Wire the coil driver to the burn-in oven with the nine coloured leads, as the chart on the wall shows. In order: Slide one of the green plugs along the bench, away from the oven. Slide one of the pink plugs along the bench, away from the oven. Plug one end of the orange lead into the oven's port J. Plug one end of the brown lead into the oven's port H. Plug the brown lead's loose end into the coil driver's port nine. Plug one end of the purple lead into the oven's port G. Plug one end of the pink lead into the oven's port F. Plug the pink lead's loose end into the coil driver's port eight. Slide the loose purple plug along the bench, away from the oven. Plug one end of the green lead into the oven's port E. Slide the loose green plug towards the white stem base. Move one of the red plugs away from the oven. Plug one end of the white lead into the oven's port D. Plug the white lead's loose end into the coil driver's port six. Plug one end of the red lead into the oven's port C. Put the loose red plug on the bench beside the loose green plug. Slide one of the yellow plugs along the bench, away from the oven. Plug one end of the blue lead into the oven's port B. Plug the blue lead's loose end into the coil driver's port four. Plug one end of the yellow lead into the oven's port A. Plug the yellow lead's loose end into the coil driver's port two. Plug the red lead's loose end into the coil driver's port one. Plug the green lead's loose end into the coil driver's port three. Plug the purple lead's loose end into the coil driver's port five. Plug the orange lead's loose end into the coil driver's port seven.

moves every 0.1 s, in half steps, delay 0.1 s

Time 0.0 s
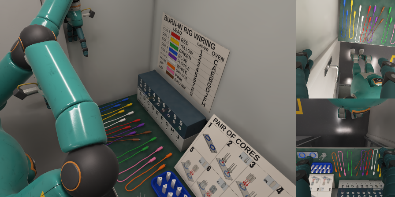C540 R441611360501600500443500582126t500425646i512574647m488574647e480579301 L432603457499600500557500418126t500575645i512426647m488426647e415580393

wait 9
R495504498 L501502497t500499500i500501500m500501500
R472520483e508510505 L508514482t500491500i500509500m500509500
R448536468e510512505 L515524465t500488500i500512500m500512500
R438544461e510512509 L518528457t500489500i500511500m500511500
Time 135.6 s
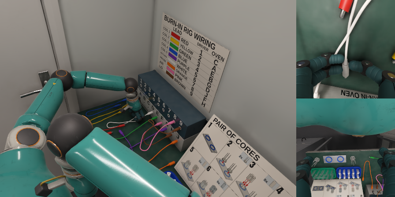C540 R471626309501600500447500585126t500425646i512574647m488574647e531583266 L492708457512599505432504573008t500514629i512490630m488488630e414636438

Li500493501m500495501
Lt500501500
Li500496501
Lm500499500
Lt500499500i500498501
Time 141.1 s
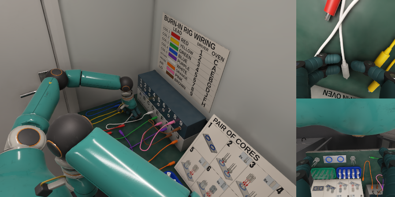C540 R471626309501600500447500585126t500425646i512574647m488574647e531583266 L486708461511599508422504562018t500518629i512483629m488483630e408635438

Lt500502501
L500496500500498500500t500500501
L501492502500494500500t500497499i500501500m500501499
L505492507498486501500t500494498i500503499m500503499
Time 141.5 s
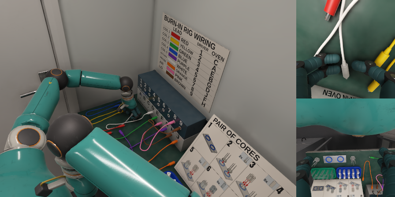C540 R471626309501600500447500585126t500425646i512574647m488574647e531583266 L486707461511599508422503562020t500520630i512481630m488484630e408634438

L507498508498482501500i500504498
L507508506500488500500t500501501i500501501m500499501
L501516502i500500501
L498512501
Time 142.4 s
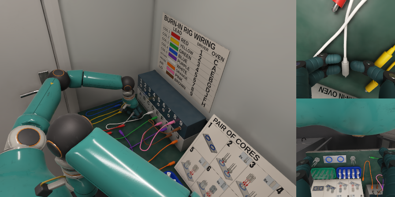C540 R471626309501600500447500585126t500425646i512574647m488574647e531583266 L487708462510599508416504554015t500516629i512484629m488484631e410635438

Lt500497500i500504501m500505500
Lt500502500i500504501m500500499
Lt500501500i500499501m500501499
Lt500494497i500504499m500506497
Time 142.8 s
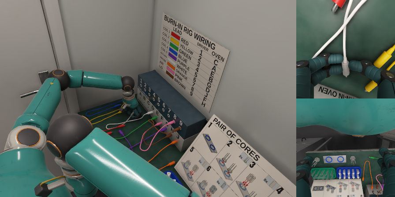C540 R471626309501600500447500585126t500425646i512574647m488574647e531583266 L487708462510599508416504554008t500513629i512489630m488488631e410635438

Lt500488493i500508496m500511494
Lt500485491i500511495m500513493
L498508501i500511495m500513493
hold
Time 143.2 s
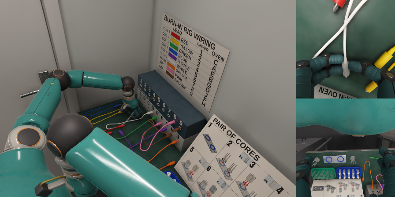C540 R471626309501600500447500585126t500425646i512574647m488574647e531583266 L487708462510599508416504554005t500512628i512490629m488489630e410636438

hold
L498480501
L498456501501502502500
L504434499500508500500
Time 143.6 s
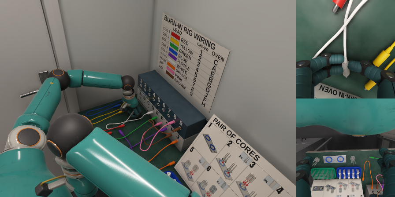C540 R471626309501600500447500585126t500425646i512574647m488574647e531583266 L487705462509599508416504554005t500512628i512490629m488490630e410635438

L509422495500516500500
L516414492500520500500
L523416487501520502500
L532420477501520502500
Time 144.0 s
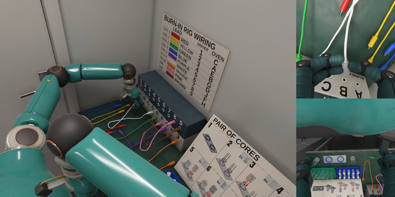C540 R471626309501600500447500585126t500425646i512574647m488574647e531583266 L490688461511599507423504563005t500512628i512490629m488490630e410630438

L537424469500520500500e534474494
L544436462500520500500
L550450451500520500500
L555474441500520500500
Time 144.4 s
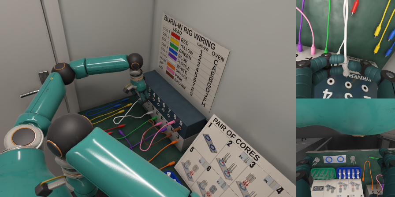C540 R471626309501600500447500585126t500425646i512574647m488574647e531583266 L498673453511599506433503575005t500512628i512490629m488490630e418626437

L556494434500522500500
L552516434500526500500
L547530438500528500500
L540532459500524500500
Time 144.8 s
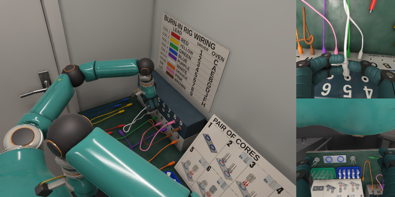C540 R471626309501600500447500585126t500425646i512574647m488574647e531583266 L510673439512599504448503585005t500512628i512490629m488490630e428626435

L533526481500516500500
L519516495500508500500
hold
hold
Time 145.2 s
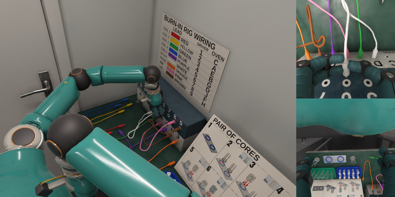C540 R471626309501600500447500585126t500425646i512574647m488574647e531583266 L516677435512599502457503590005t500512628i512490629m488490630e435629434

hold
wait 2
L505498502
L508498505
L510496505499498498500
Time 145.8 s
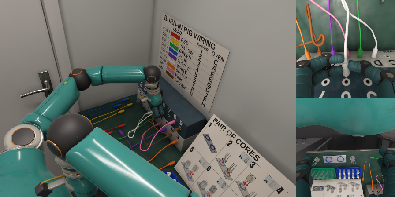C540 R471626309501600500447500585126t500425646i512574647m488574647e531583266 L517677435512599502457503590005t500512628i512490629m488490630e435629434

L508496505
L508498505
L511500507
L511500507
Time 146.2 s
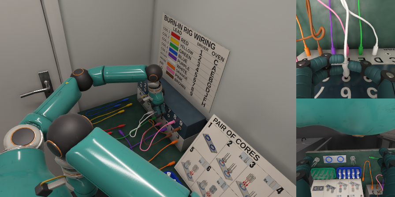C540 R471626309501600500447500585126t500425646i512574647m488574647e531583266 L519677437513599502456504590005t500512628i512490629m488490630e437630433

L510500505
L511500507500500500500
L512500508
L514500510
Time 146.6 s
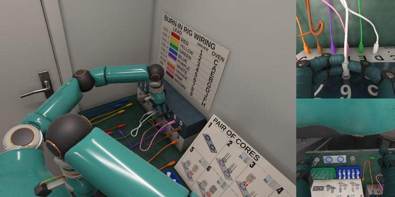C540 R471626309501600500447500585126t500425646i512574647m488574647e531583266 L520677437513599502457504590005t500512628i512490629m488490630e439630432

L517498511
L519500512
L514500510t500486491i500511494m500514493
Le505490496
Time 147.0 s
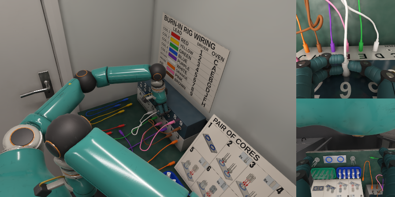C540 R470626308501600500447500585126t500425646i512574647m488574647e531583266 L521677438512599502457504590005t500512628i512490629m488490630e441630431

L511500507
L506500504
L503502501
L498502501
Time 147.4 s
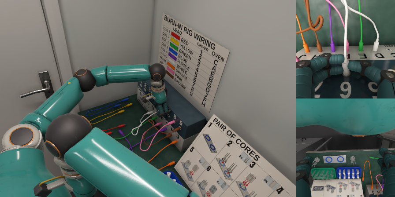C540 R471626309501600500447500585126t500425646i512574647m488574647e531583266 L521677438513599502457504590005t500512629i512490629m488490630e440629431

L497502499
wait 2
Lm500513493
Lt500492495i500505497m500507496
Lt500501499i500498500m500499499
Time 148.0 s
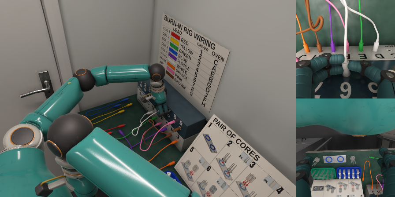C540 R471626309501600500447500585126t500425646i512574647m488574647e531583266 L521677438513599502456504590005t500512629i512490629m488490630e439629432

Lt500506501i500493501m500494500
Lt500506501i500493501m500494500
L500500500t500506501i500494501m500494500
Lt500502500i500498500m500497500
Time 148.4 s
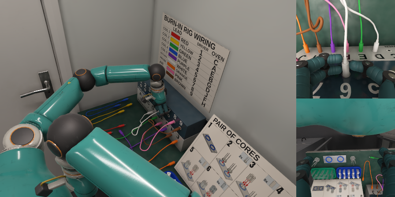C540 R471626309501600500447500585126t500425646i512574647m488574647e531583266 L521677438513599502456504590014t500516629i512485630m488485630e439629432

Lm500499500
L500494500t500499500m500501500
L497476499
L492452496
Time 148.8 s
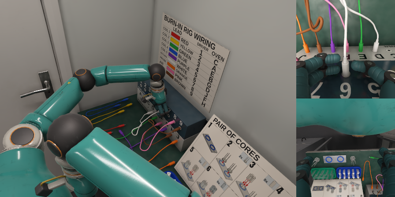C540 R471626309501600500447500585126t500425646i512574647m488574647e531583266 L521677438513599502456504590018t500518629i512483630m488483630e439629432

L483432496
L466432496499500498500
L437466502
L414500511500500500500
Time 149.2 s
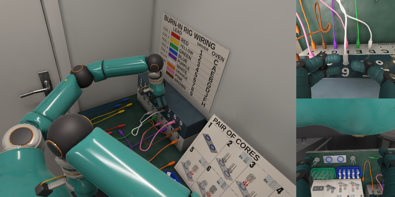C540 R471626309501600500447500585126t500425646i512574647m488574647e531583266 L517664437514599502457504590017t500518629i512483630m488484630e436624432

L404514519
L406514522
L407516526
L409520525
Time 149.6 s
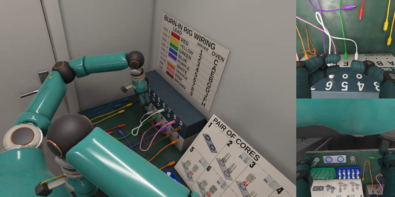C540 R471626309501600500447500585126t500425646i512574647m488574647e531583266 L497665441514599502457504590017t500518629i512483630m488484630e416624436

L412530522499502503500
L419544517
L438564506
L459582492
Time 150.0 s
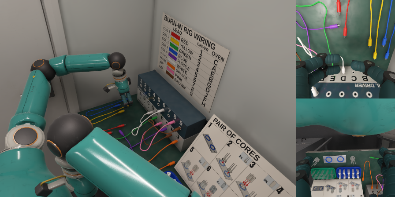C540 R471626309501600500447500585126t500425646i512574647m488574647e531583266 L478671446513599502457504590017t500518629i512483630m488484630e396622435

L482590479
L497584474
L504570475
L504550482e507502502
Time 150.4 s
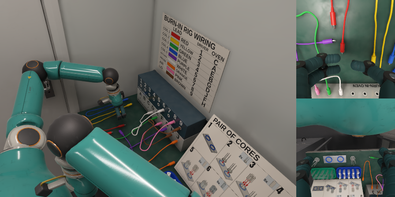C540 R471626309501600500447500585126t500425646i512574647m488574647e531583266 L472688443513599502457504590017t500518629i512483630m488484630e391624435

L501524491e504498500
L501504497
hold
hold
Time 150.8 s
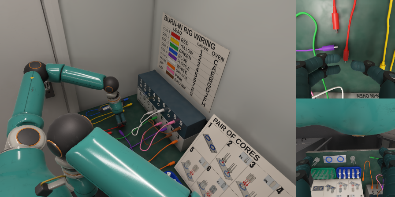C540 R471626309501600500447500585126t500425646i512574647m488574647e531583266 L473696439513599502457504590017t500518629i512483630m488484630e392625435

L501512502490502497500
L501526502482502492500
L501534502479502491500
L501534504482502492500
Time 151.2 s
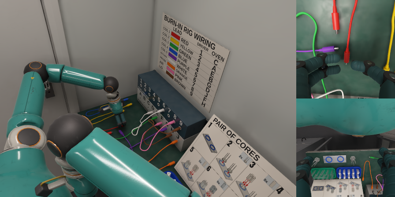C540 R471626309501600500447500585126t500425646i512574647m488574647e531583266 L473699439516599495458511590017t500518629i512483630m488484630e391625435

L500530504
L496524506500500500500
L494512513507500502500
L492502520512500504500
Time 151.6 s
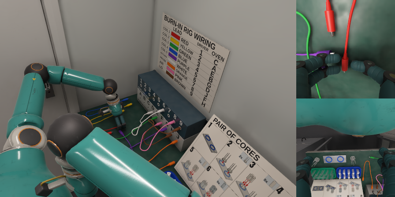C540 R471626309501600500447500585126t500425646i512574647m488574647e531583266 L473706440519597487459519589017t500518629i512483630m488484630e391627435

L490498519515500507500
L492500514515500507500
L498508507513500506500
L502514499510500505500
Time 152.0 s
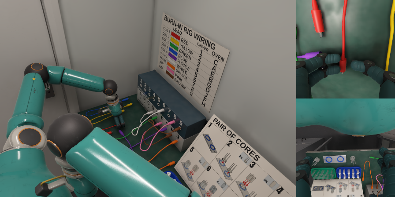C540 R471626309501600500447500585126t500425646i512574647m488574647e531583266 L471706444515599497459509591017t500518629i512483630m488484630e391627435

L501510497
Li500500501
hold
hold
